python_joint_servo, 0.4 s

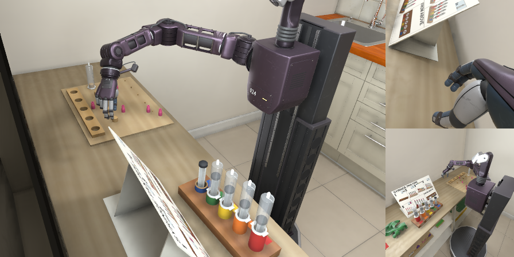R joints 100 50 -105 74 121 -54 -39, 588 -217 177, 0 1 -100, 59 81 1, 43, tips 13 11 104, 20 67 105, 5 67 106, -8 34 55, -18 33 50. Torso joints 631. Base. Camera 877 710 765, -46 -68 -56, -85 52 6
arm.servo_j([1.745, 0.864, -1.825, 1.290, 2.107, -0.945, -0.675])
arm.gripper.move(0.043)
arm.move_thumb(0.013, 0.011, 0.104)
arm.move_index(0.020, 0.067, 0.105)
arm.move_middle(0.005, 0.067, 0.106)
arm.move_ring(-0.008, 0.034, 0.055)
arm.move_little(-0.018, 0.033, 0.050)
torso.move(0.631)
base.move(0.000, 0.000, 0.000)

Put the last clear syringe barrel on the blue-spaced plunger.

arm.servo_j([1.690, 0.843, -1.769, 1.105, 2.168, -1.038, -0.848])
arm.move_little(-0.017, 0.033, 0.050)
